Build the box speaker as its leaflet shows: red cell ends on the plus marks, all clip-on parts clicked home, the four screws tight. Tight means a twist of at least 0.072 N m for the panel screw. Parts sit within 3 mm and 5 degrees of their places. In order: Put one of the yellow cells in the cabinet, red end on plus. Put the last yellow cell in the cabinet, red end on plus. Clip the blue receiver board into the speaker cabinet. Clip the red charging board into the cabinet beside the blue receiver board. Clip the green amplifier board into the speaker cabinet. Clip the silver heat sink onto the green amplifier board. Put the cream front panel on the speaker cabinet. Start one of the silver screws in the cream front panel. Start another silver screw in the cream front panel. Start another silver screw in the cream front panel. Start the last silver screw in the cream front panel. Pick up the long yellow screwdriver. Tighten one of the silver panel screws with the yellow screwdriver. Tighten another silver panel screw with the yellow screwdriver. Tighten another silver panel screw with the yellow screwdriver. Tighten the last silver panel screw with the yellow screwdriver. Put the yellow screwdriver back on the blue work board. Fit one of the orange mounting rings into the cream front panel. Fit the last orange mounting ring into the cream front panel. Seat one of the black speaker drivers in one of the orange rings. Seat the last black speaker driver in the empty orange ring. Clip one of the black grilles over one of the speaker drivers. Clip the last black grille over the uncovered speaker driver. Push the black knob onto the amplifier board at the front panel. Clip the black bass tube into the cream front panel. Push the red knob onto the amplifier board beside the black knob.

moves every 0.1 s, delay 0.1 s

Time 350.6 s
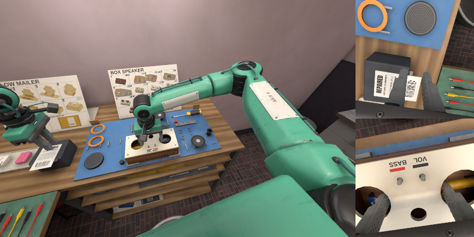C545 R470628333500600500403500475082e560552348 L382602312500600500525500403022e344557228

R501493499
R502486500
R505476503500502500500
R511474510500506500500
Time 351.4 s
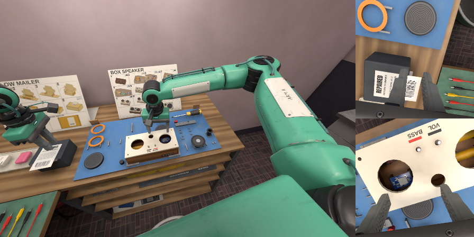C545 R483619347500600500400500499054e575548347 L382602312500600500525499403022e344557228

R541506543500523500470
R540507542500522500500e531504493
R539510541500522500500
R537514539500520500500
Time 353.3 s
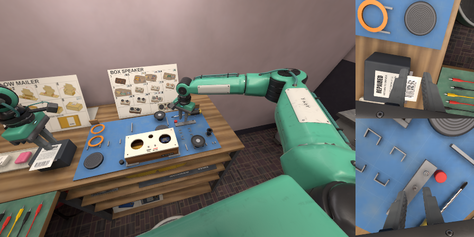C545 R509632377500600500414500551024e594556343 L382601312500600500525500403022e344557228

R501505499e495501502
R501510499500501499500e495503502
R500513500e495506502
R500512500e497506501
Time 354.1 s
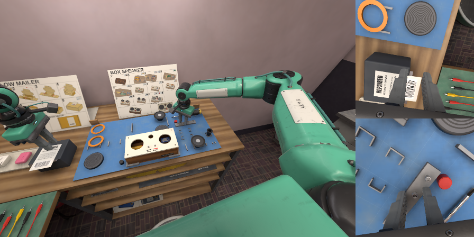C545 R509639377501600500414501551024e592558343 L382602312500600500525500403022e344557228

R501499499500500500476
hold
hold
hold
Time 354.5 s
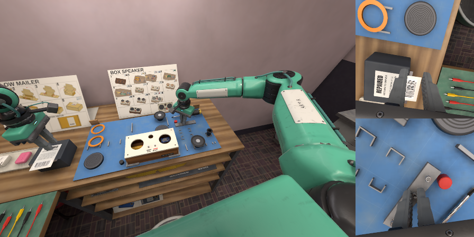C545 R510639377501600500414501551008e592558343 L382602312500600500525500403022e344557228

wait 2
R500495500
R500489499
R496479497500496500500
R491473493500491500500
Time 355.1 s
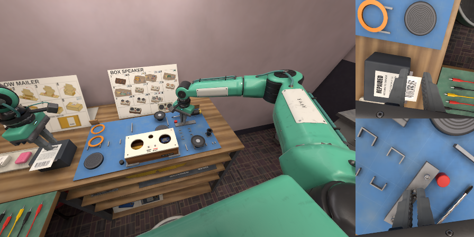C545 R509636377501600500414501551008e593557343 L382602312500600499525499403022e344557227

R479474486500482500500
R468478480500474500500
R460479477500468500500e469489508
R457478475500464500500e464488508
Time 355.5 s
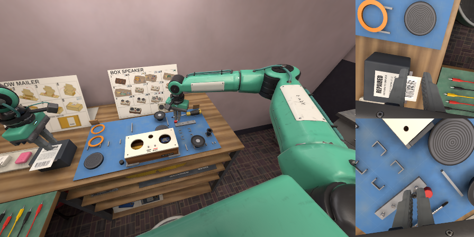C545 R499626371501600500403501522008e588553344 L382602312500600500525499403022e343557228

R456482473500463500500e464493507
R455486473500462501500e461496506
R454493473500461500500
R453497473500461500500
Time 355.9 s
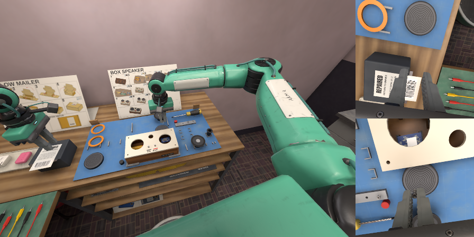C545 R479619360501600500406501467008e573549347 L382602312500600499525499403022e344557228

R453500472500460500500
R454500472500461501500e453502499
R455499472500462501500
R456499474500462500500
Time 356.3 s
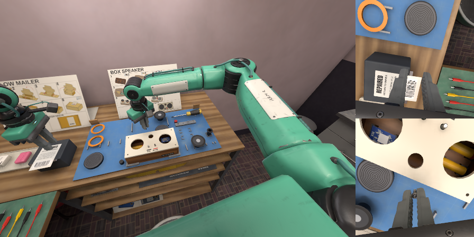C545 R459619348501600500440501420008e553549348 L382601312500600500525499403022e344557228

R462500477500467500500
R470501481500474501500
R480501487500482501500e477501495
R488500492500489501500e484499496
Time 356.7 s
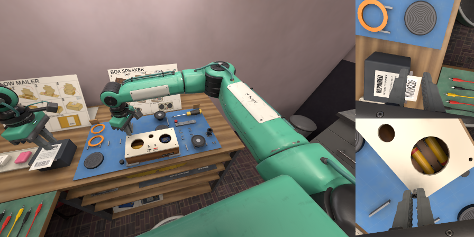C545 R443620338501600501483501401008e535552345 L382602312500600500525499403022e344557228

R495499496500495500500e492502498
R500500499500498500500e498505500
Re500501500
hold
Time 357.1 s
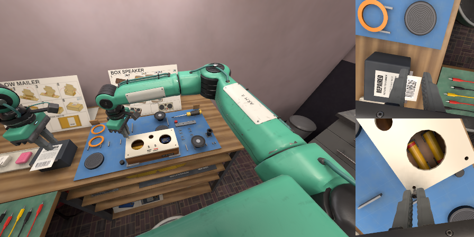C545 R441621338500600501488501401008e533552345 L382602312500600500525500403022e344557228

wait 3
R502499499
hold
R502499500
hold
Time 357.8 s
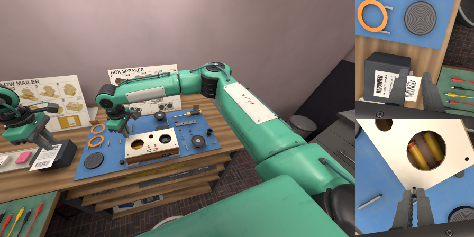C545 R441620338501600501488501401008e533552345 L382602312500600500525500403022e344557228

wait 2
R501500499
R501502499501500500500
R501503500
R501504500
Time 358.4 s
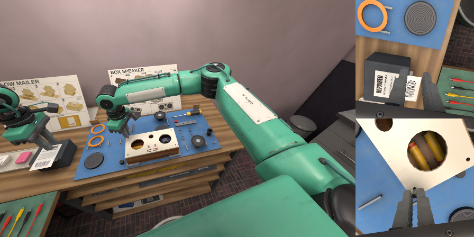C545 R441621338501600501488501401008e533552345 L382602312500600500525500403022e344557228

R501504499
R501503499
R501503499
R502504499
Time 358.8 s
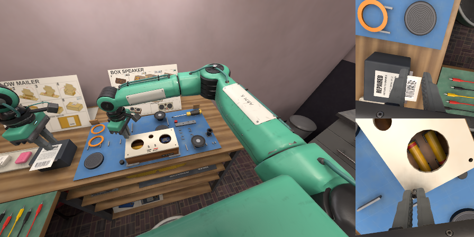C545 R441623338501600501488502401008e533553345 L382602312500600500525500403022e344557228

R502505499
R501505500
R501504500
R501502499
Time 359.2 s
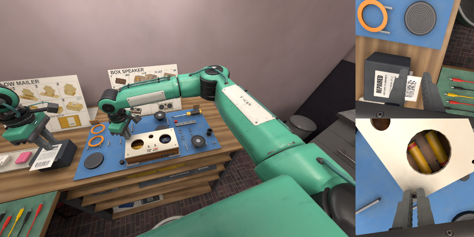C545 R441625338501600501488502401008e533555345 L382602312500600500525500403022e344557228

R501499499
hold
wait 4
R501500499500511501500
R501501499500524501500
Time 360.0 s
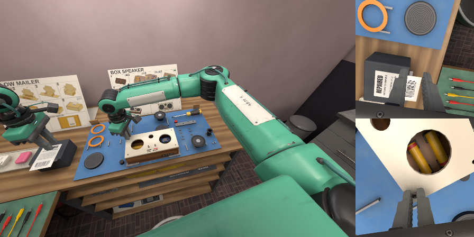C545 R441625338501600501486502401008e533555345 L382602312500600500525500403022e344557228

R501501499500539501500
R501501499500551501500e497498499
R501501499500557501500
R501501499500558501500
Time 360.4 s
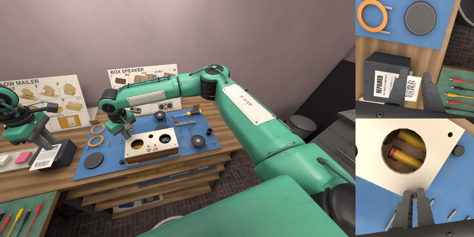C545 R441624338500600501431501427008e533554345 L382601312500600500525500403022e344556228

R501501499500558501500e500500500
R501501499500557501500
R501501499500557501500
R501501498500557501500e497498499
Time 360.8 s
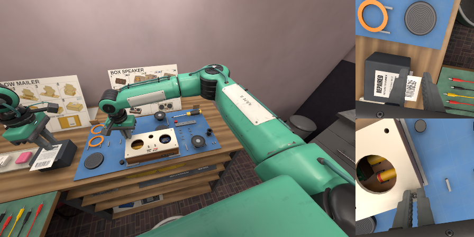C545 R441625338500600501400500504008e533554345 L382602312500600500525500403022e344557228

R501501498500557501500
R501501498500557501500
R501501498500557501500e499501500
R500501499500557501500
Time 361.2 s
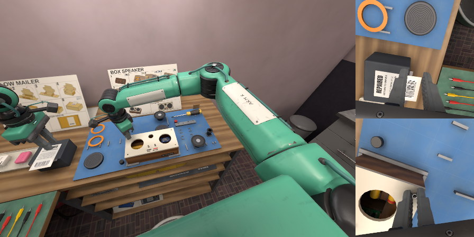C545 R441625338500600502445499584008e533552344 L382602312500600500525499403022e344557228

R500501499500558501500e498498499
R500501499500557502500
R500501499500557502500e497497499
R500501499500557501500
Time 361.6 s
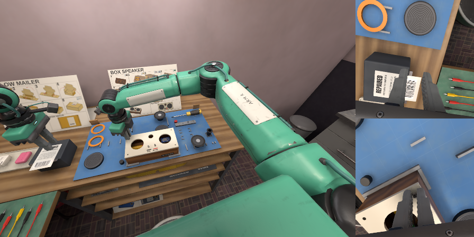C545 R441625338500600502517498599008e532551344 L382602312500600500525500403022e344557228

R500501499500557501500
R500501499500558502500e497497499
R500501499500557502500
R500501499500558502500
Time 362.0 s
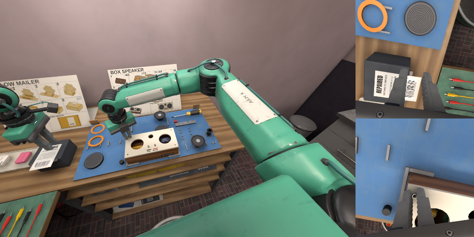C545 R441625338501600502585499552008e531549344 L382602312500600500525500403022e344557228

R500501499500558501500e498497499
R501501499500557501500
R501501499500557502500e498496499
R501501499500557502500
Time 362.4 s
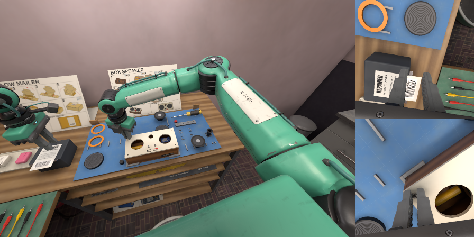C545 R441625338501600501592500461008e531546343 L382602312500600500525499403022e344557228

R501501499500558501500
R501501499500554501500e495495498
R501501499500534501500
hold
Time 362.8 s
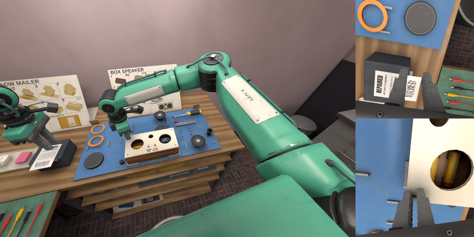C545 R441625338500600501544501410008e531544343 L382602312500600500525500403022e344557228

hold
hold
hold
R501500499500500500514
hold
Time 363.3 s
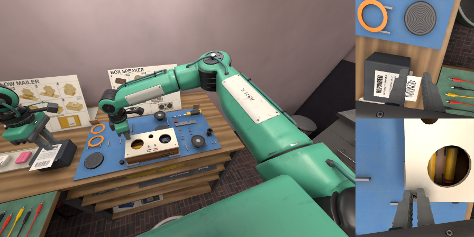C545 R441625338500600501542501409010e531543343 L382602312500600500525500403022e344557228

hold
hold
R501498500
R501494500
R503489500500498500500
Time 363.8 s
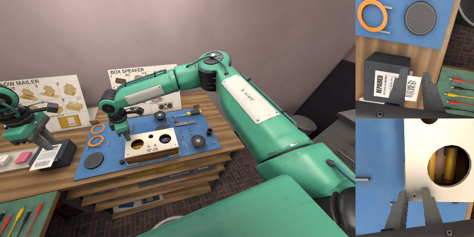C545 R441625338500600501542501409022e531543343 L382602312500600500525499403022e344557228

R510485504500492500500
R519484510500484500503
R531490518500474500500
R541499524500465500500e539504509
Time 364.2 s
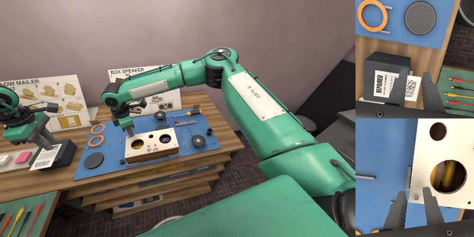C545 R447619341500600501557501418025e536541344 L382602312500600500525500403022e344557228

R547504527500460500500e544506508
R548504528500458500500e545508506
R548504527500458499500e543510504
R548505528500457499500e544508501
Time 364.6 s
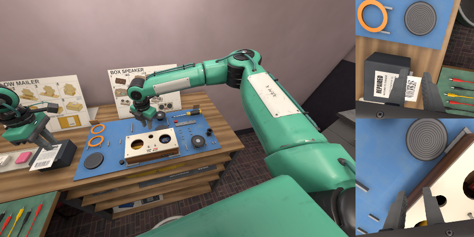C545 R468621354500600501596501471025e559544347 L382602312500600500525500403022e344557228

R548506528500457499500e541508499
R548508528500458500500e539511498
R546513527499459500500e535512497
R543518525500462499500
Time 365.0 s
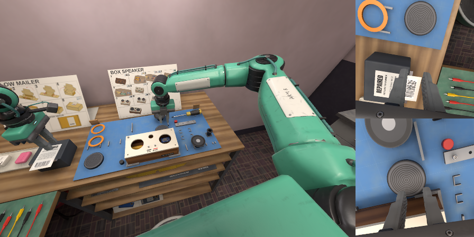C545 R488625367499600500595501533025e577548347 L382602312500600500525500403022e344557228

R536518521500468500500
R529516517500474500500
R521511511501481500500
R513506506501488500500
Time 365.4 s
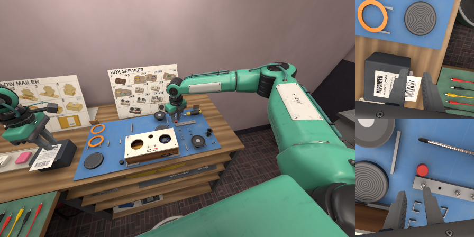C545 R500632374499600500575501567025e586553345 L382602312500600500525499403022e343557227

R506502502
hold
hold
hold
hold
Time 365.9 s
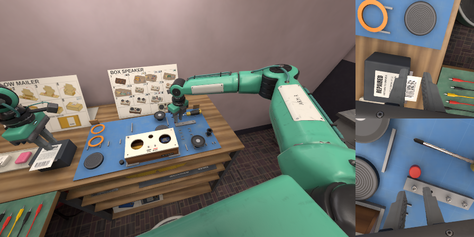C545 R502633375499600500572500570025e587553345 L382602312500600500525500403022e344557228

hold
R500500499
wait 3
R501505499
R501510499500499499500
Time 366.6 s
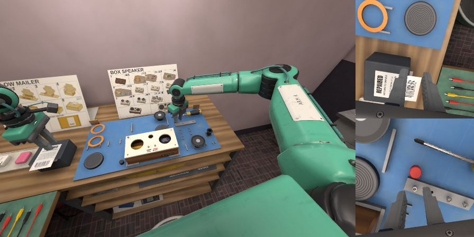C545 R502633375499600500572500570025e587554345 L382602312500600500525500403022e344557228

R501513499e494505502
R501512499e494505502
R501508499e496502501
Re497503501
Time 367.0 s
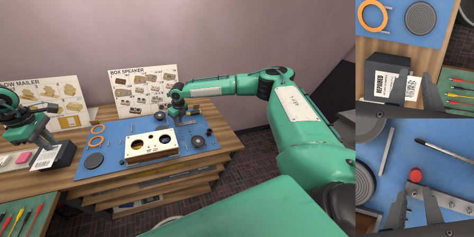C545 R502639375500600500571500570025e586556345 L382602312500600500525499403022e344557228

hold
hold
hold
R501499499500500500475
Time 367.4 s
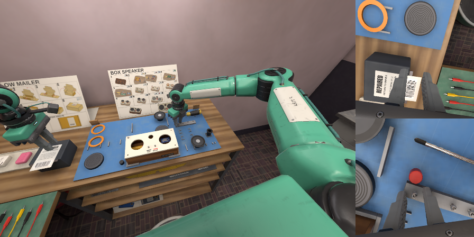C545 R502640375500600500571500570025e586556345 L382602312500600500525500403022e344557228

hold
hold
hold
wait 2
R500494500
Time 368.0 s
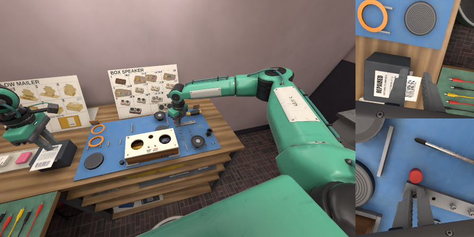C545 R502640375500600500571500570008e586556345 L382602312500600500525500403022e344557228

R500487499
R498476496500495500500
R495469493500487500500
R488467485500472500500e494483500
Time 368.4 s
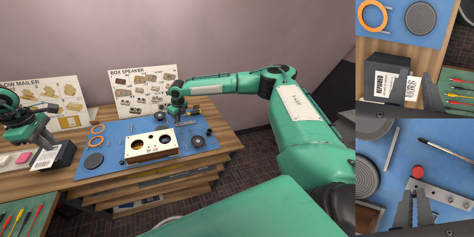C545 R501633374500600500567500574008e586554345 L382602312500600500525499403022e344557227

R481470477500458500500
R477475474500451500500
R476481473500449500500e481495504
R477488473500448500500e479496504
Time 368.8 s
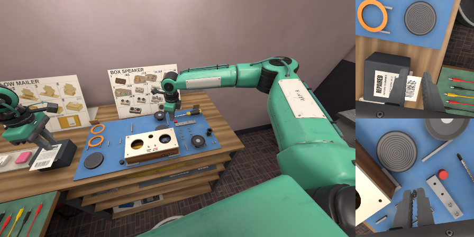C545 R491620364500600500502500600008e581547346 L382602312500600500525500403022e344557228

R477493473500449500500e479499504
R476496472500448500500e478501504
R476497473500448500500e476502504
R477497473500448500500e476502503
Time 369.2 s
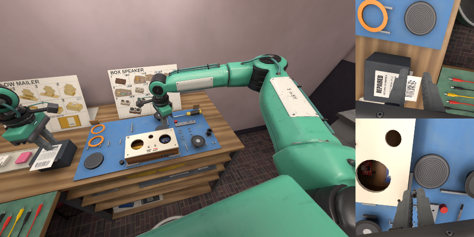C545 R482618354500600500439500579008e575547347 L382602312500600500525500403022e344557228

R477497473500448500500e476503503
R477497472500448500500e475502502
R476497472499448500500e473501501
R477497473499448501500e475504501
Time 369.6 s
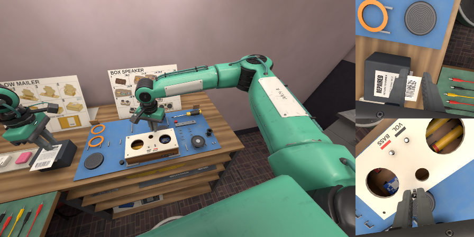C545 R470616340501600500400501504008e562546348 L382601312500600499525499403022e344557228

R477497473500448501500e473503500
R477499473500448501500e471503499
R477500473500448500500
R476501473500447500500
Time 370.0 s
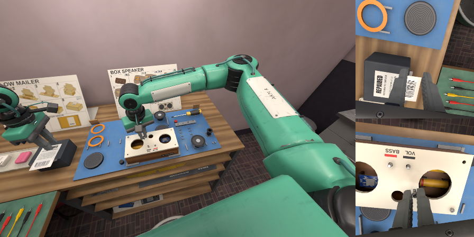C545 R461616331500600500419500441008e553547348 L382601312500600500525500403022e344557228

R477504473500448501500e470508497
R478506473500450501500e471507496
R480506475500453501500e472507495
R484505481500463500500
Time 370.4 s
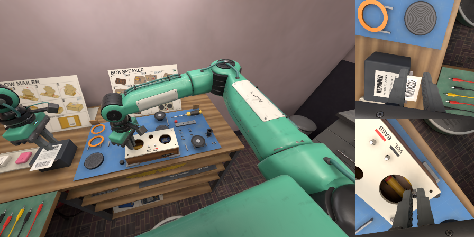C545 R450619318500600500491500400008e538551346 L382602312500600500525499403022e344557228

R490502488500476500500
R496501494499488500500
hold
hold
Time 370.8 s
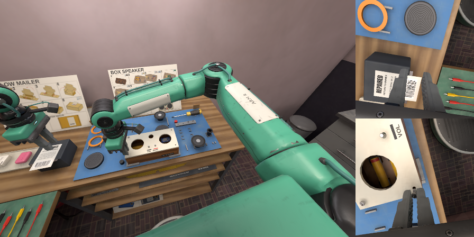C545 R447620315500600499514499401008e534552345 L382602312500600500525500403022e344557228

hold
hold
R501501500501500501500
R501503500
R501504500
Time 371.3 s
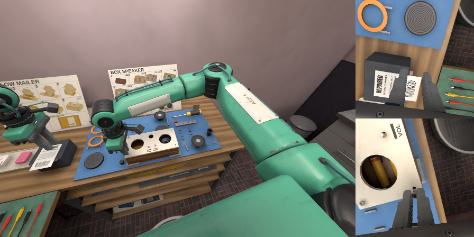C545 R447620315500600500514500401008e534552345 L382602312500600500525500403022e344557228

R501504500
R501503499
R500503499
R501504499
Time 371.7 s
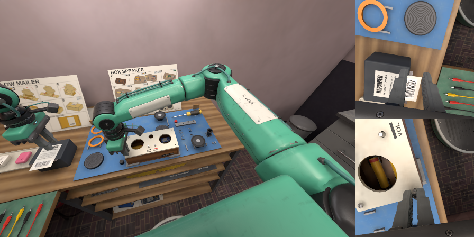C545 R447622315500600500514500401008e534554345 L382602312500600500525500403022e344557228

R501505500
R501505500
R501505499
R501503499
